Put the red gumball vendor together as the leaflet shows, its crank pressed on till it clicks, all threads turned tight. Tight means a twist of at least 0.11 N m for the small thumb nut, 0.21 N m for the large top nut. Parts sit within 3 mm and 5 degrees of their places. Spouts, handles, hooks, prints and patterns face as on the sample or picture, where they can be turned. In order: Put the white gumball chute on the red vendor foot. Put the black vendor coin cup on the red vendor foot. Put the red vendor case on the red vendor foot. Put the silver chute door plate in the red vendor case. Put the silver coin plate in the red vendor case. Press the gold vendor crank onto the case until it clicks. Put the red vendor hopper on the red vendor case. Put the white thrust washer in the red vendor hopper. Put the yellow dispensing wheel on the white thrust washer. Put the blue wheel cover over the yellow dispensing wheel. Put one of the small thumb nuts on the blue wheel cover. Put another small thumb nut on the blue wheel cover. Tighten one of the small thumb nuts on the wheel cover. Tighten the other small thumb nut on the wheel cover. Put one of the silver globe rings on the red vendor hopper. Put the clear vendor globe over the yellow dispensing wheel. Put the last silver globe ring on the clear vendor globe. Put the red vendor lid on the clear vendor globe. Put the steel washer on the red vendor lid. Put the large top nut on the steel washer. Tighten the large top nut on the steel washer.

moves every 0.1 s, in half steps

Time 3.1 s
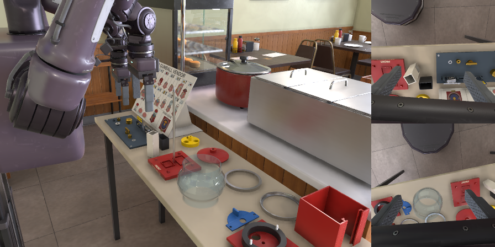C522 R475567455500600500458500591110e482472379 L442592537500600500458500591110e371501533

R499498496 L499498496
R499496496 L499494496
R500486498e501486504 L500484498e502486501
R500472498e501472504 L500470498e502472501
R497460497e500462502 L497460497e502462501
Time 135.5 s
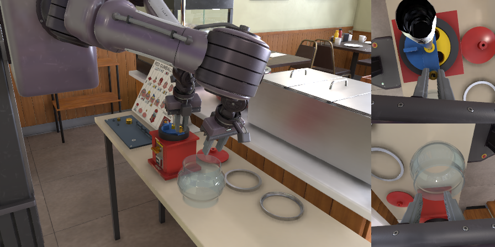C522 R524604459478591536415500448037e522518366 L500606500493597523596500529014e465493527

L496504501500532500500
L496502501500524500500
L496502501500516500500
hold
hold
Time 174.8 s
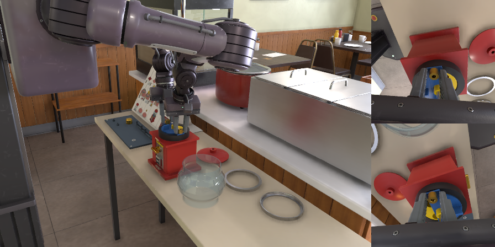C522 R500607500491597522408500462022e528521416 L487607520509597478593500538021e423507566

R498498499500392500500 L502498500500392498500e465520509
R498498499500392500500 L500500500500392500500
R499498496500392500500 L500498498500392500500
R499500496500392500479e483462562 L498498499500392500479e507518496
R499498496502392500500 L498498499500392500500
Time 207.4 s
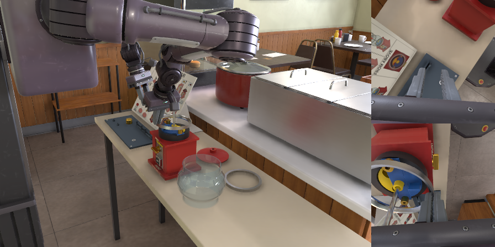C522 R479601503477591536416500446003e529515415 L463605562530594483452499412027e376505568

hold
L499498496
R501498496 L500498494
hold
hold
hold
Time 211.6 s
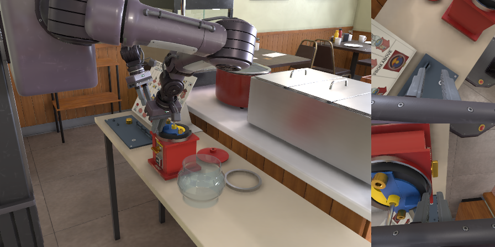C522 R479608503473590535416496446009e528520416 L463605562530594483452500412027e376505568

hold
hold
hold
hold
R506486492
R512468482498500499500
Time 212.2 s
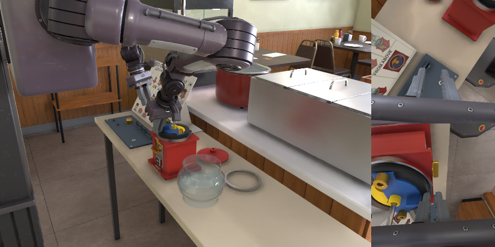C522 R479608502473590535416496446009e528519415 L463605562530594483452499412027e376505568

R521450470495500495500
R527444454490500492515 L499496496
R535468435487500489500e508458475
R543502417482500488500e508470465
R546526412482500486500e504484468
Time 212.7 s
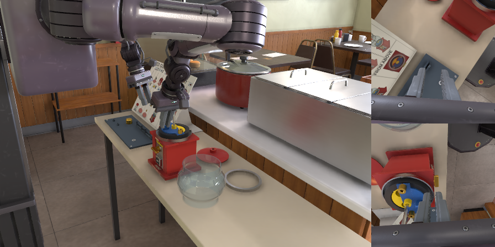C522 R488599488481595525415497447011e531510407 L463605562530594483452500412027e376505568

R544536412481500484500
R542542415480500485500
R542542415480500487500
R541540417482500486500
R538536422484500486500
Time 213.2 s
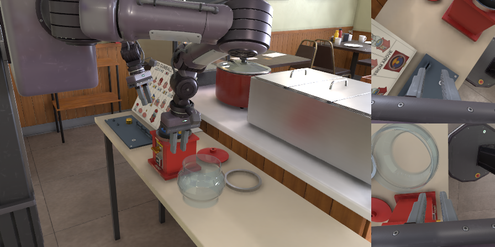C522 R500610465494600508415499447024e531510398 L463605562530594483452499412027e376505568

R529526437487500489500e499500488
R520516456492500492500e499494496
R511508477495500495500e501498498
hold
R500498498
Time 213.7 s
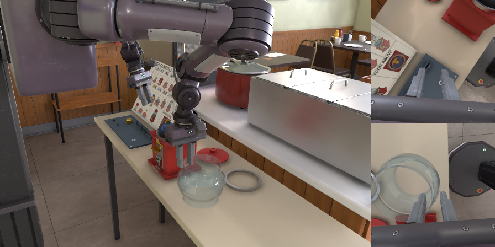C522 R505615455500600500415500447024e531510396 L463605562530594483452499412027e376505568

R500498498
hold
hold
hold
R500498498
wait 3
R501518498
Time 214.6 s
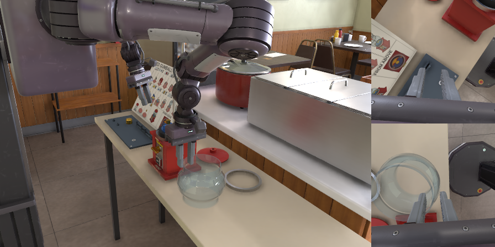C522 R505614455500600500415500447024e531509396 L463605562530594483452499412027e376505568

R501538498
R499538496500502502500
R499526496
R499514496
hold
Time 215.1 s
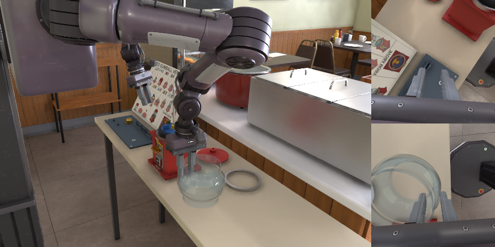C522 R505622455499600500415499448024e531514397 L463605562530594483452499412027e376505568

hold
R500498498502500500476
R500498498
hold
hold
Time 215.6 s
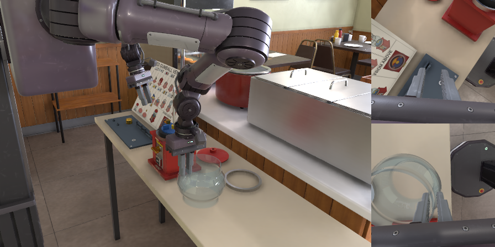C522 R505622455500600501415500448005e531514397 L463605562530594483452499412027e376505568

hold
hold
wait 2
R499476496500498500500
R501450496500496500500e502470493
R506422492500492498500e504450484
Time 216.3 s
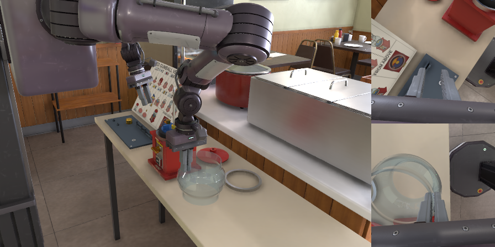C522 R506617455499600500415499447004e531511395 L463605562530594483452499412027e376505568

R510400489500488498500e502444475
R505390497502486500500e496442478
R500390506502484500500e496436491
R494392518500484500500e493420512
R490394527500486500500e486404524
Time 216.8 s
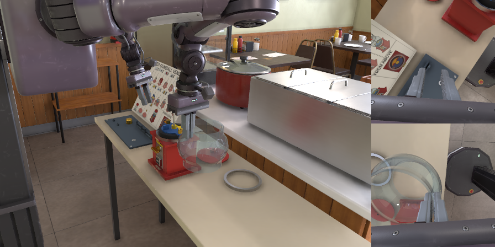C522 R506588456499600500423500436004e530493392 L463605562530594483452500412027e376504568

R485398537500486498500e479402532
R480400542501484498500e474412536
R476402545502484500500e468418535
R476406550502486500500e464424538
R473410554502486500500e464438544
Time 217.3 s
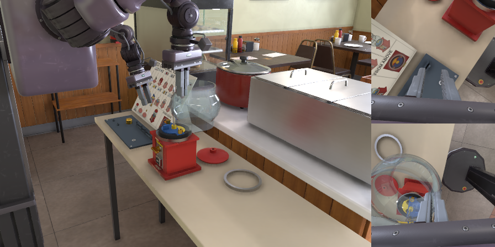C522 R501561469500600500433500426004e522468401 L463605562530594483452499412027e376505568

R470414559502486500500e460440545
R467420564502486500500e451440550
R462424570502484500500e450450556
R459436573502484500500e455466567
R457456575502486500500e459480573
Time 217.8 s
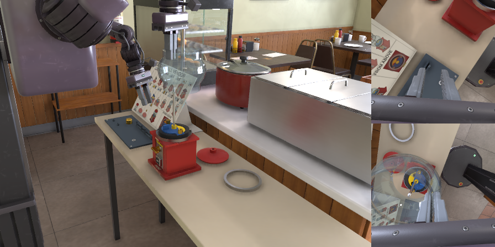C522 R491540488500600500445500417004e510454416 L463605562530594483452499412027e376504568

R467510558502490500500e478506568
R482564534502492500500e502530555
R494596510e518544545
R500606498e528558538
R499606494
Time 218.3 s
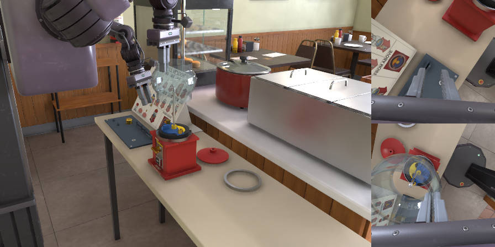C522 R487557497500600500450500413004e511462430 L463605562530594483452499412027e376505568

R499598494
R497578497
R498554499
R499526496
hold
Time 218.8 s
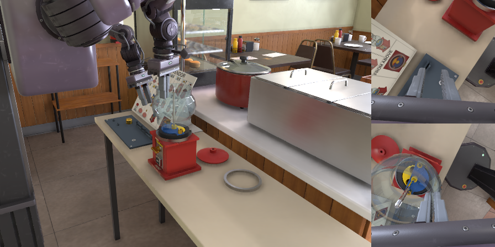C522 R486576497500600500450500413004e514473436 L463605562530594483452499412027e376505568

hold
hold
hold
hold
R500506498
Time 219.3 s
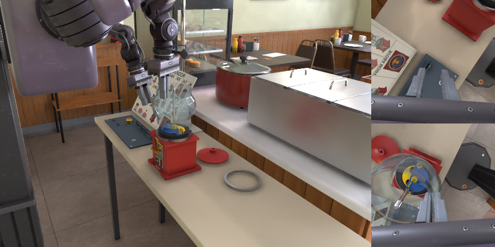C522 R486576497500600500450500414004e514473436 L463605562530594483452499412027e376505568

R499514496
R499516496
R499512496
hold
hold
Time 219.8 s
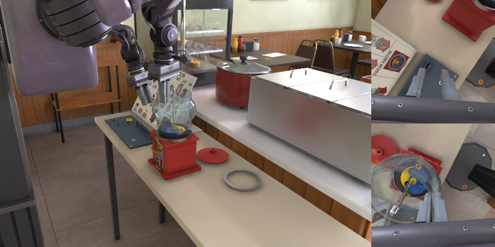C522 R486580497500600500450500414004e515475437 L463605562530594483452499412027e376505568

hold
hold
R500506498
R500516498
R500518498
R500514498
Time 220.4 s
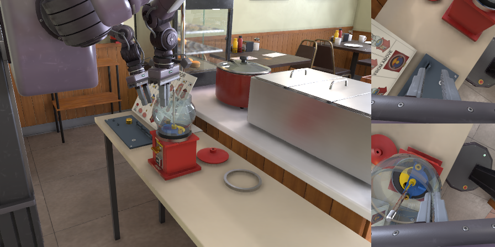C522 R486584497500600500450500414004e515477438 L463605562530594483452499412027e376505568

hold
hold
hold
hold
R499504496
R499510496
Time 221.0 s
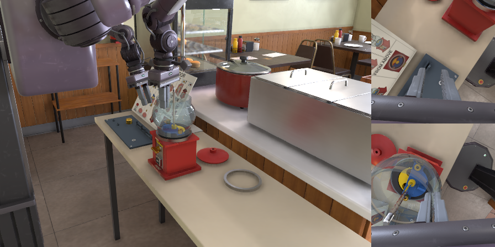C522 R486585497500600500450500414004e515478439 L463605562530594483452499412027e376505568

R500510498e494502510
R500508498
R499508496
R499508496
hold
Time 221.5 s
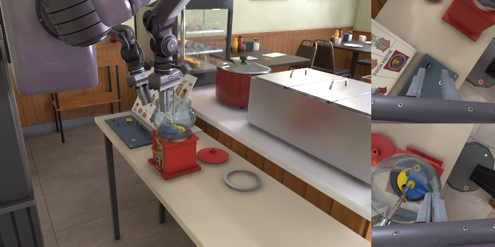C522 R486588497500600500450500414004e515479440 L463605562530594483452499412027e376505568

R499500496
hold
hold
R499500496500500500512
hold
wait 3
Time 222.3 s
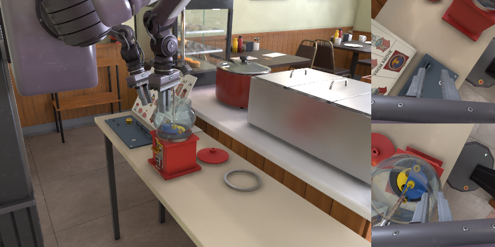C522 R486588497499600500450500414016e515479440 L463605562530594483452499412027e376505568

hold
hold
hold
R499480496
R499458494
R496440484500504498500
